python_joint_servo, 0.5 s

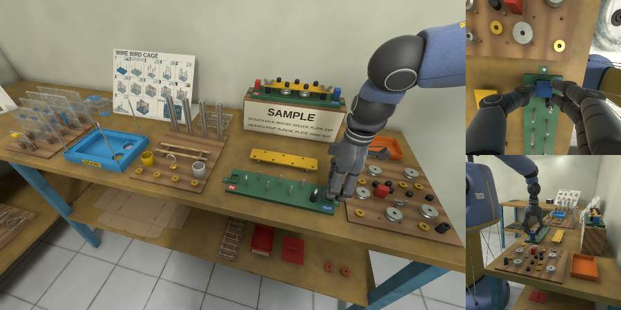R joints 122 31 -117 126 -66 16 -4, 607 -106 63, 0 0 -100, -100 -9 0, 24, tips 0 -24 177, 15 23 178, -15 22 178. Torso joints 581. Camera 134 25 543, 70 27 -67, 36 -93 0
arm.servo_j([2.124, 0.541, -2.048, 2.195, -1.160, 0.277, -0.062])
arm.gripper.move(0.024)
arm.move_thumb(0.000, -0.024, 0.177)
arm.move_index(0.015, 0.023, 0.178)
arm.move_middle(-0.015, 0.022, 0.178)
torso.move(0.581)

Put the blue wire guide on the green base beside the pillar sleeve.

arm.servo_j([2.115, 0.538, -2.050, 2.193, -1.157, 0.268, -0.063])
arm.gripper.move(0.009)
arm.move_thumb(0.000, -0.016, 0.174)
arm.move_index(0.015, 0.017, 0.177)
arm.move_middle(-0.015, 0.017, 0.176)
